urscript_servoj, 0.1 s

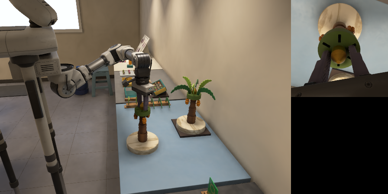R joints -18 110 78 111 67 93 71, 568 -291 227, 1 -1 -100, -24 97 -1, 35. Torso joints 580. Base. Camera 204 -1087 674, 39 82 -41, 90 -43 0
servoj([-0.3181, 1.9281, 1.3557, 1.9324, 1.1675, 1.6209, 1.2372])
rq_move(174)
set_torso([0.580])
set_base([0.000, 0.000, 0.0000])

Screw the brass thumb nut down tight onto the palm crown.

servoj([-0.3173, 1.9352, 1.3591, 1.9265, 1.1559, 1.6197, 0.7673])
set_torso([0.579])
set_base([0.000, 0.000, 0.0003])
